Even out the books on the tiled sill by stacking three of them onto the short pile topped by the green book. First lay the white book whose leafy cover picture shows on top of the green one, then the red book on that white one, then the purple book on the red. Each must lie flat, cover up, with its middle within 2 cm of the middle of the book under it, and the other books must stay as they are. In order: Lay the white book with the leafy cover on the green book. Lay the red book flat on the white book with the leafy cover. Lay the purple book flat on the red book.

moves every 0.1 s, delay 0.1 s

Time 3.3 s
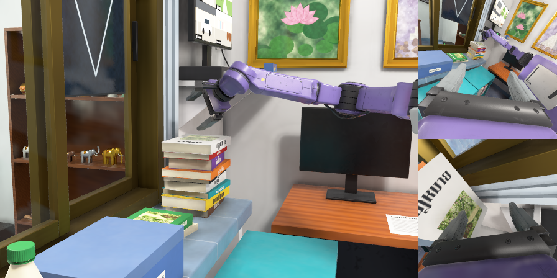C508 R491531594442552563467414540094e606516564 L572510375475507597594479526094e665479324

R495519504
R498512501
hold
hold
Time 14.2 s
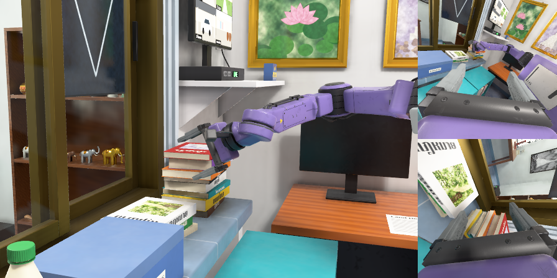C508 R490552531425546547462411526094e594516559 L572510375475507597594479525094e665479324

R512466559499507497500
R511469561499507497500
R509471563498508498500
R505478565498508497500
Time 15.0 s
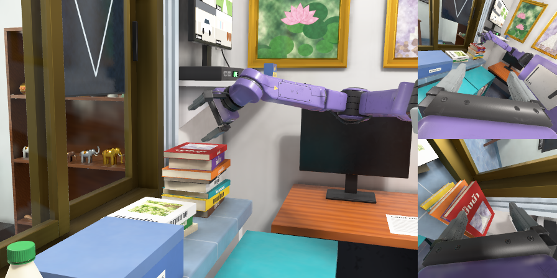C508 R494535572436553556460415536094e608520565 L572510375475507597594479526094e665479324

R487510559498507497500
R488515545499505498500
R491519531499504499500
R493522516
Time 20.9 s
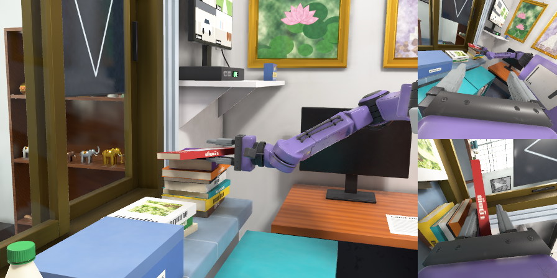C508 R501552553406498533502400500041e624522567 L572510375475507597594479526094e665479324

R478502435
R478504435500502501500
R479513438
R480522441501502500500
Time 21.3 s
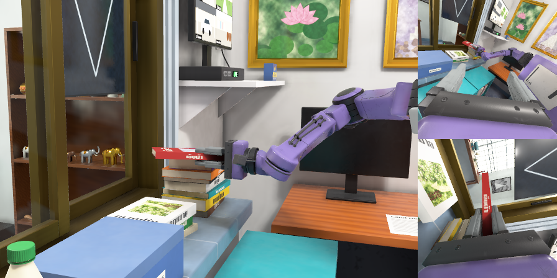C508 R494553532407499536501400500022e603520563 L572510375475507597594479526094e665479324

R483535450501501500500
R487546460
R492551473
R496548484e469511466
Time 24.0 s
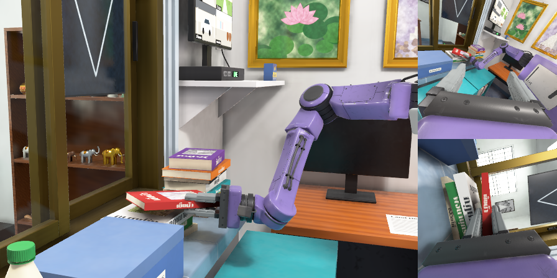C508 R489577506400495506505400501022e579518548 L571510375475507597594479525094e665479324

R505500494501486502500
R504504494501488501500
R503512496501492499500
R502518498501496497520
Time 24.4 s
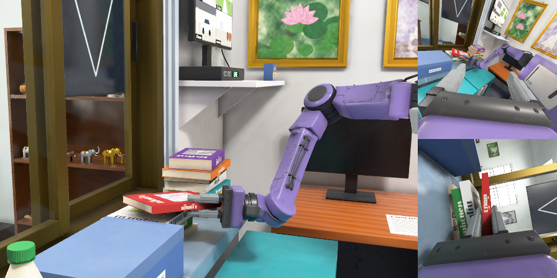C508 R490577504401494490505400501022e583518551 L572510375475507597594479526094e665479324

R501516499501499497500
hold
hold
R500500501500501500500
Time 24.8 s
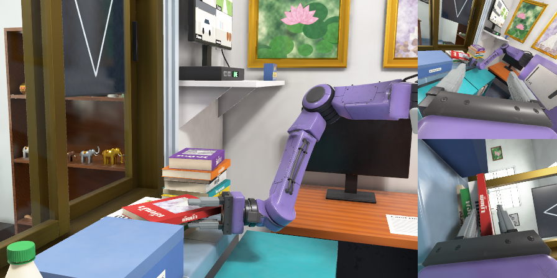C508 R490582503401498487502400500042e581519550 L572510375475507597594479526094e665479324

R499500501500506500500
R498500501500511499500
R497500500500517499500
R496500501500521499500
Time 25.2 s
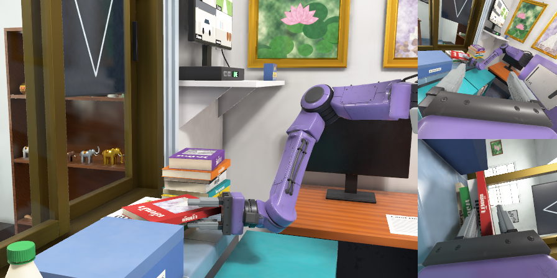C508 R490582503400498494502400500042e580519549 L572510375475507597594479526094e665479324

R496500501500524499500
R497501502500525499500
R497500502500525499500
R498501502500525499500
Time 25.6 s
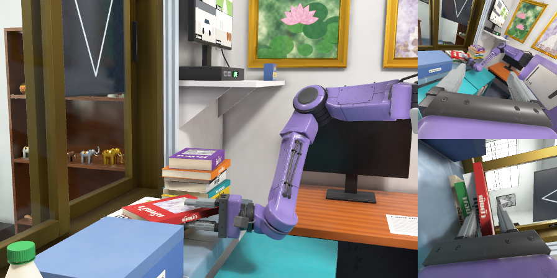C508 R489582504402499520501400500042e573519541 L572510375475507597594479526094e665479324

R498500502499525499500e480507468
R497500502500526499500
R497500502499526499500
R497500501500526499500
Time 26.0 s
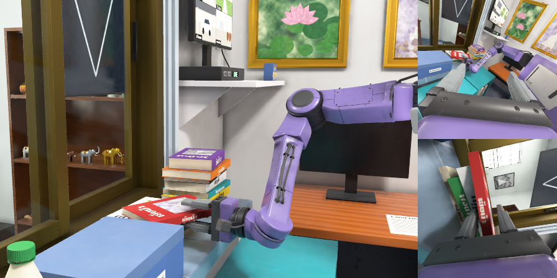C508 R487582505411500547500400500042e566521531 L572510375475507597594479526094e665479324

R497500501500525500500
R497500501500524500500
R498500501500521500500
R499500500499518500500
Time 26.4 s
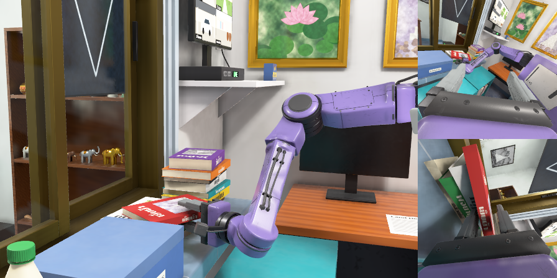C508 R486582505428500569500400500042e561524518 L572510375475507597594479526094e665479324

R500500500
R500499500500506500500
hold
hold
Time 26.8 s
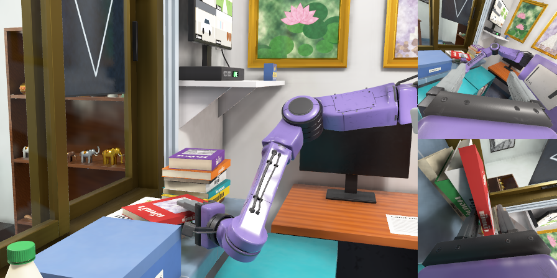C508 R486582505437500578500400500042e559525511 L572510375475507597594479526094e665479324

hold
R500500500500500500460
R500500500500501500460
R500500500500501500477
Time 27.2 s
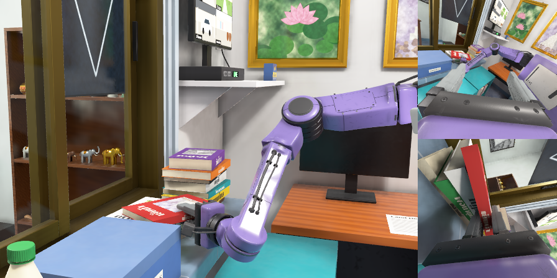C508 R486582505437500578500400500022e559525511 L572510375475507597594479526094e665479324

hold
R500498500
R500490501501500500500
R500482502501498501500
R499481503501494502500
R500487505501489502500
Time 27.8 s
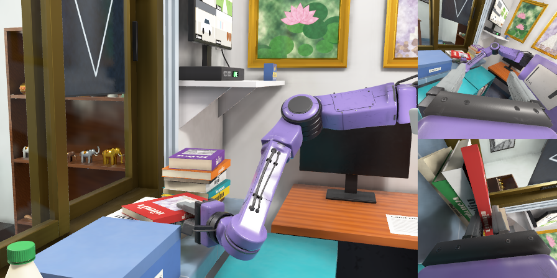C508 R486580505437500577500400500023e559524512 L571510375475507597594479526094e665479324

R501494505501485501500e509494530
R501497506501483501500
R501498506501483501500
R501498506501482501500
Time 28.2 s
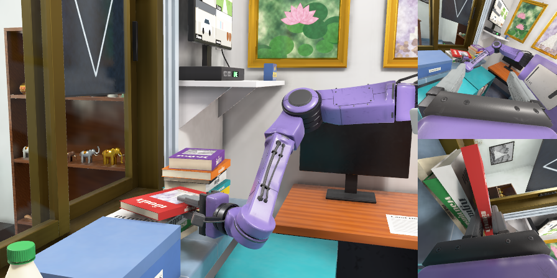C508 R486577507426499567501400499023e561521521 L572510375475507597594479525094e665479324

R501498506501482501500
R502499506500483500500
R502499505500484501500
R502499504500486500500
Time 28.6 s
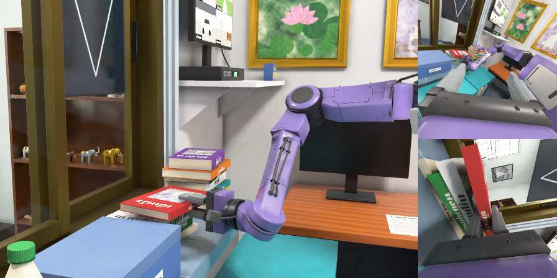C508 R486577509413499550501400499023e566519532 L572510375475507597594479525094e665479324

R501499503
hold
R501499500500499501500
hold
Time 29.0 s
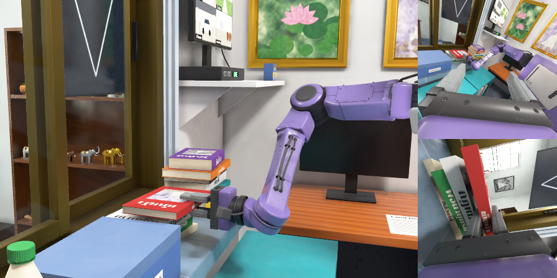C508 R486577510408500539500400500023e570518538 L572510375475507597594479525094e665479324

R501499500501500502500
hold
hold
hold
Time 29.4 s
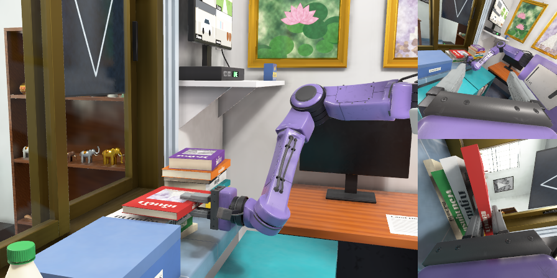C508 R487577510408498539501400499023e570518538 L572510375475507597594479526094e665479324

R500503500
R500508500500499500500
R500513501
R501514501499499499517
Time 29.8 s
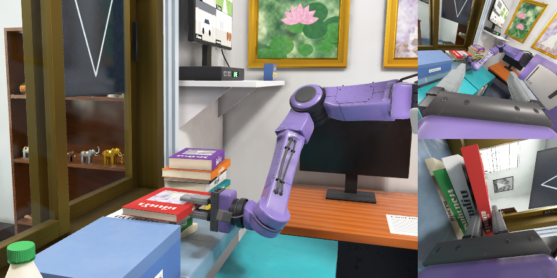C508 R486579510408499538501400499023e570519537 L572510375475507597594479526094e665479324

R501510501
R501505500
hold
R502500499
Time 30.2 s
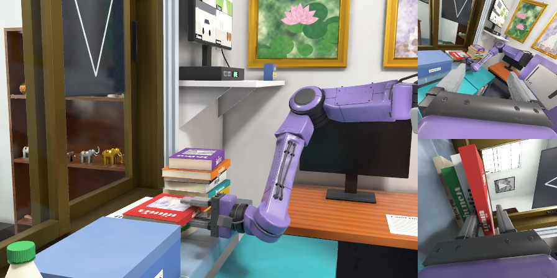C508 R487582510407500538501400500040e569520536 L572510375475507597594479526094e665479324

R514500494
R527500489
R534499486500500499500
R531496488499500497500e507499510
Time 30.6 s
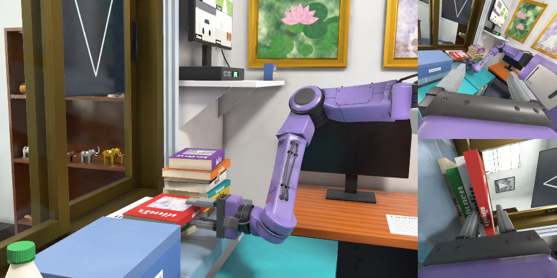C508 R492582508407500538500400500040e569520536 L572510375475507597594479525094e665479324

R519491493498500493500
R507486497495500488500
R498483500494500485500
R493484502494500485500
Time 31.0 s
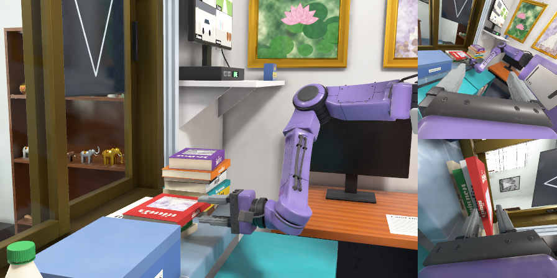C508 R498579506408509538492400503040e572519541 L572510375475507597594479525094e665479324

R486489505494500487500
R479494508495500489500
R473499511495500490500
R470500512496500490500
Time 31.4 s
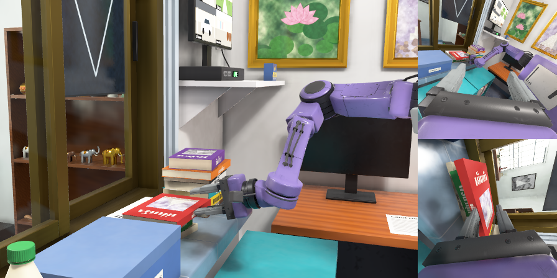C508 R493576507410525537477403510040e578516547 L572510375475507597594479525094e665479324

R470500512496499491500
R473500511497499492500
R481500508497499494500
hold
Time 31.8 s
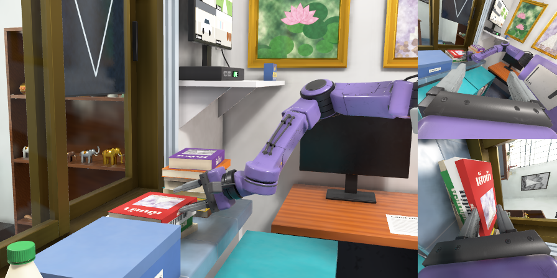C508 R483576511413536535467407513040e578515547 L572510375475507597594479526094e665479324

hold
R500499500500500500500
hold
R500500500
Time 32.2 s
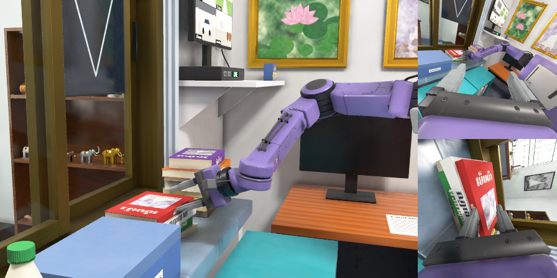C508 R482576512414538534465407515040e578515547 L572510375475507597594479526094e665479324

R502493500500502499540
R505479500499506498540
R509464504498510497540
R513454511497513496516
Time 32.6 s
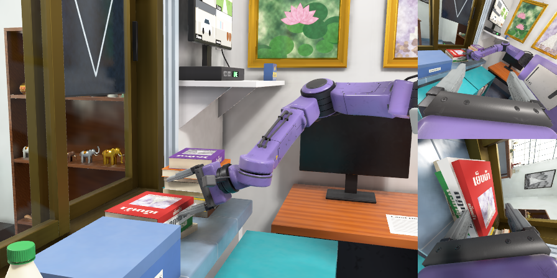C508 R483572512416539537465408516087e579514548 L572510375475507597594479526094e665479324

R515454526497513496500
R515458542497512496500
R515465556497511496500
R515468563497510497500
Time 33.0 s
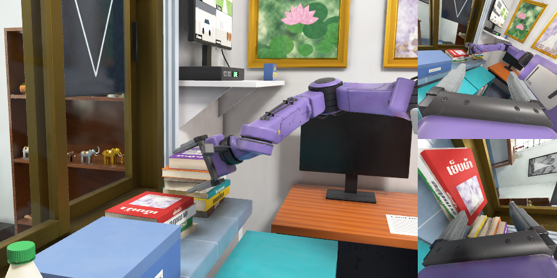C508 R487558520423544547463410524094e584513552 L572510375475507597594479525094e665479324

R515470566498509497500
R515470566498509498500
R515470566498509498500
R514472566498509497500
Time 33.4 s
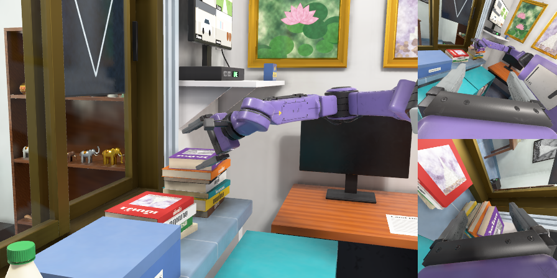C508 R492548542430548553463412531094e598518561 L572510375475507597594479525094e665479324

R511475568498510497500e523507508
R507480570498510497500
R502487571498510497500
R497495572498511497500
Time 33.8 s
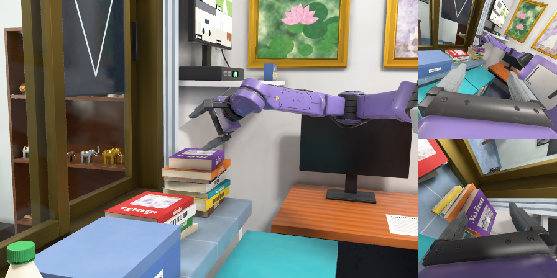C508 R496540564438552558463415537094e606522564 L572510375475507597594479526094e665479324

R493501571498511497500
R489507569498511497500
R488512558498509497500
R489517544499507498500
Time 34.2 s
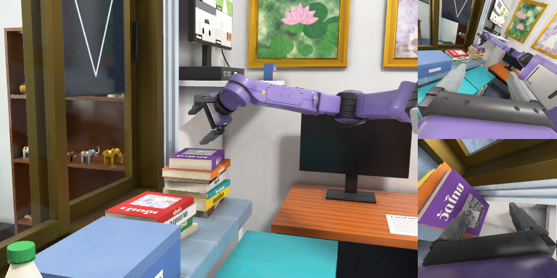C508 R493541588447556564465417544094e605522563 L572510375475507597594479526094e665479324

R492521527
R494524514500502500500
R495520505
R497513501
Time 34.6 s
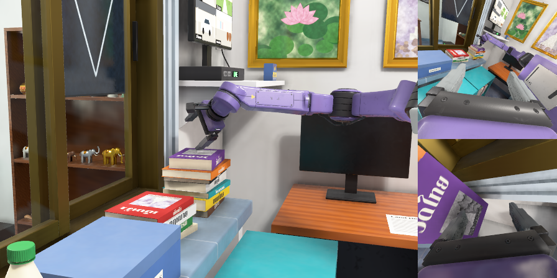C508 R490547597451557566466418546094e601520562 L572510375475507597594479526094e665479324

hold
hold
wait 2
R507503498
R515503496
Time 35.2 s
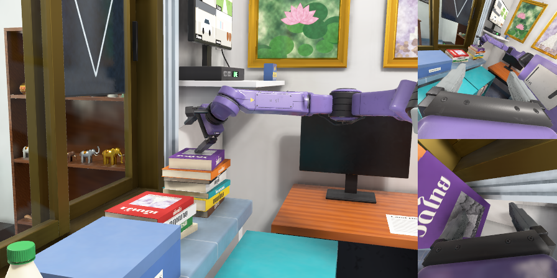C508 R490549597451557566466418546093e601520562 L572510375475507597594479526094e665479324

R523503494
R528503494
R530503494
R529502494
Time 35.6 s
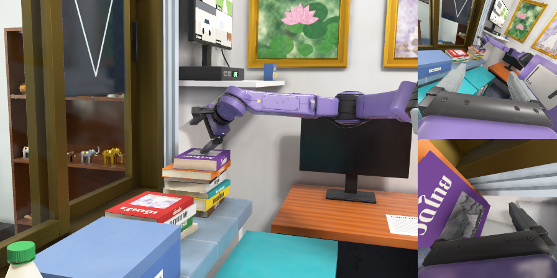C508 R496549595451557566466418546093e606523564 L572510375475507597594479525094e665479324

R527498494
R524493495
R523488494502499502500
R522484493505497505500
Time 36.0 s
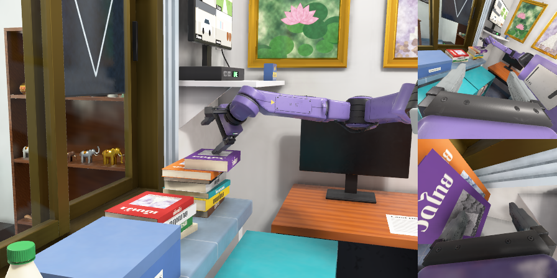C508 R505549593451557566466418546094e615526565 L572510375475507597594479525094e665479324

R526487490509494509500
R529490488512492513500
R532494486514490516500
R534495485515489517500
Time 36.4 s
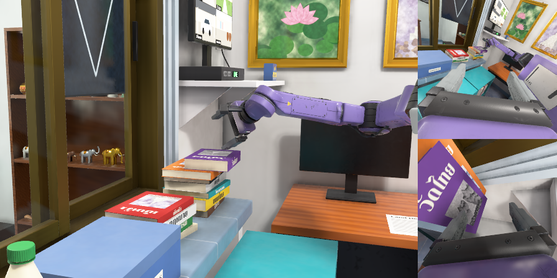C508 R513544591443547567471412537094e626530566 L572510375475507597594479525094e665479324

R534495485516489517500
R533497484515488517468e560511483
R527505487513486515500e554494486
R520516489511483512500e544467495
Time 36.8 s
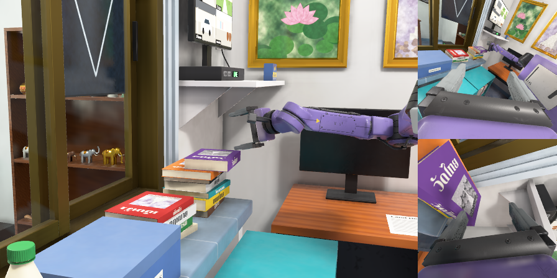C508 R524542586428523566486403519079e646538561 L572510375475507597594479525094e665479324

R511529493508479509500e529458500
R505538495506477507500e516461503
R503543497504475505500e506476502
R502544497504476504500e502495500
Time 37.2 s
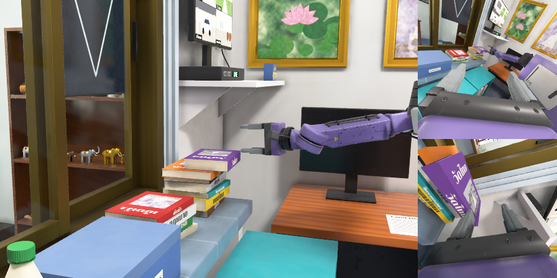C508 R529549583414506551496400506062e658527560 L572510375475507597594479525094e665479324

R499539498503479503500e497503501
R494531499503483502500e487502505
R482519503502489501500e473491512
R471509506e458482517
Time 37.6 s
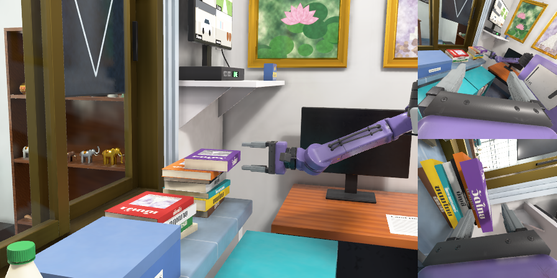C508 R529562582404501529499400501062e657526561 L572510375475507597594479526094e665479324

R464502508e454482516
R465501507e458488512
R475499505
hold
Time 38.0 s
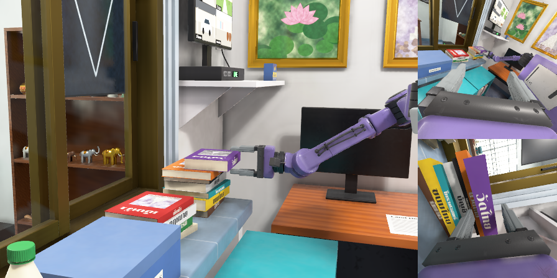C508 R519565585403500523500400500062e644521566 L572510375475507597594479526094e665479324

hold
hold
hold
hold
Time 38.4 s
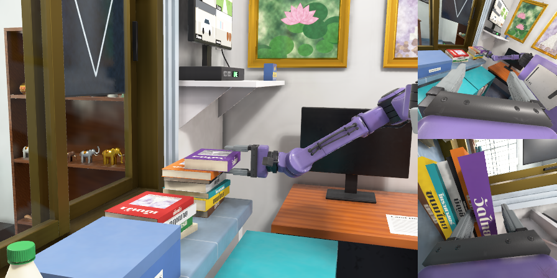C508 R516564585403500524500400500062e640520567 L572510375475507597594479526094e665479324

hold
R500501500
R500502500
hold
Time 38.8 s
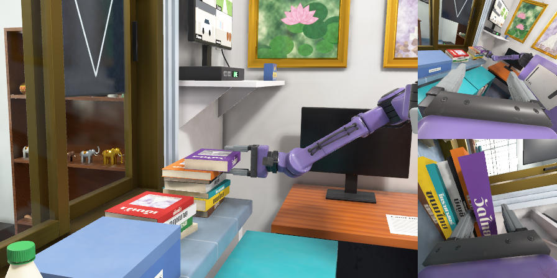C508 R516564585403500524500400500062e640520567 L572510375475507597594479526094e665479324

hold
hold
hold
R499500500500501500500
R497500500500503500500
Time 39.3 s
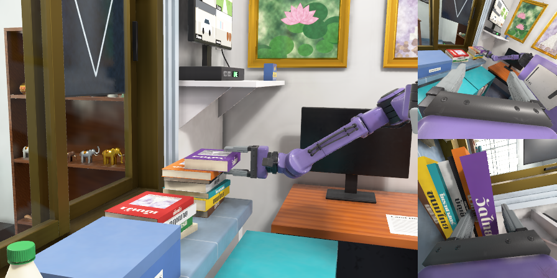C508 R515565585403500524500400500062e640521567 L572510375475507597594479526094e665479324

hold
hold
hold
hold
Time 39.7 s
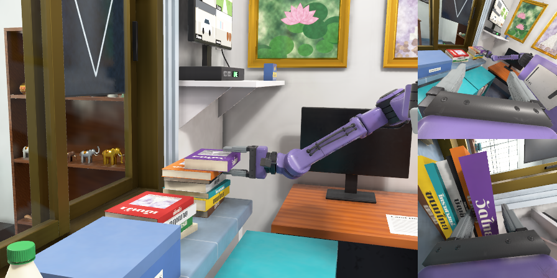C508 R515565585404500526500400500062e639521567 L572510375475507597594479526094e665479324

hold
R500499500500500500460
R500500500500500500460
R500500500500500500460
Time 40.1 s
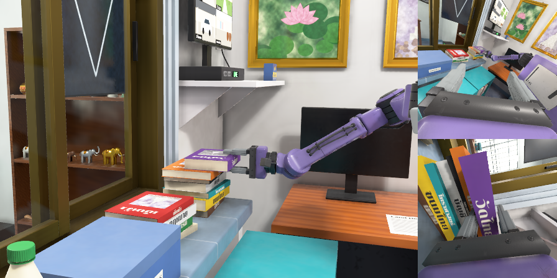C508 R515565585404500526500400500037e639521567 L572510375475507597594479526094e665479324

R500500500500500500490
R500494499500500501490
R499483496501501503490
R495477487
R490476473501501504500
